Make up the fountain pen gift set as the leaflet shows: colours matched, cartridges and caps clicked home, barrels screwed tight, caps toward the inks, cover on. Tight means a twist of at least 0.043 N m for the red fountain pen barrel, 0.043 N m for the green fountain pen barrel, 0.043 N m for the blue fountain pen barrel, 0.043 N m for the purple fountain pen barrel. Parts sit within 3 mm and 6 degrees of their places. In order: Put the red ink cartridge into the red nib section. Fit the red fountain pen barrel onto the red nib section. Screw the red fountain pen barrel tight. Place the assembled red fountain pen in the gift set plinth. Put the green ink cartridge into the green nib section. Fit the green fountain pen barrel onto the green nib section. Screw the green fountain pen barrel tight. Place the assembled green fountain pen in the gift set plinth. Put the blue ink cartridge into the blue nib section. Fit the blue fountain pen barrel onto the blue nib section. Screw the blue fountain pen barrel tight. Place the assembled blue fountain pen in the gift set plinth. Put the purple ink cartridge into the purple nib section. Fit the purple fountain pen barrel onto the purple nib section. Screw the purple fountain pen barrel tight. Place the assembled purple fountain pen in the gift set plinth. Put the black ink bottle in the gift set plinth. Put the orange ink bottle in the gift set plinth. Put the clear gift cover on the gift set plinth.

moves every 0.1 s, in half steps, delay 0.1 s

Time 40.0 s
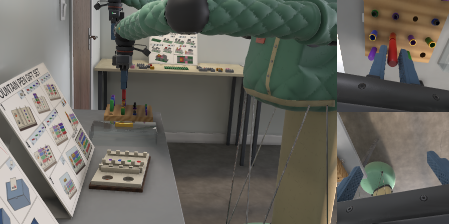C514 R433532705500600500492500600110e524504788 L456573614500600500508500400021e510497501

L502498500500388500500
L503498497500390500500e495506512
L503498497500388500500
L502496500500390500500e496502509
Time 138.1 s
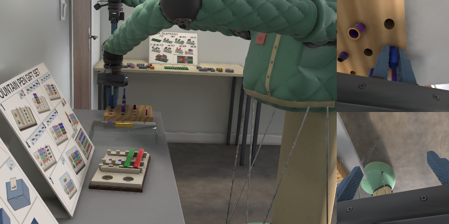C514 R433532705500600500492500600110e524505788 L445591613500600500404500527014e506491511

L504472499
L503446497
L502422500e503466503
L504402501e505456503
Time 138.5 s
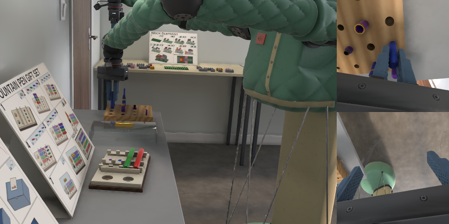C514 R433532705500600500492500600110e524505788 L444580613500600500404500527014e507485510

L507394504500496500500e505454505
L518412516500482500500e501462514
L531434534500466500500e498466525
L542470548500456500500e492480535
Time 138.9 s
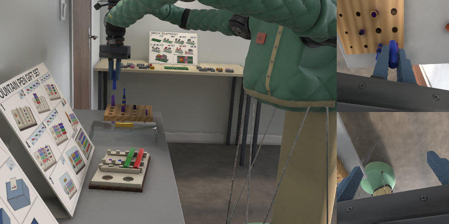C514 R433532705500600500492500600110e524505788 L448562617500600500401500514014e509474510

L544494547500454500500e488492538
L533506533500466500500e489502531
L519506518502482500500e491508523
L509502504
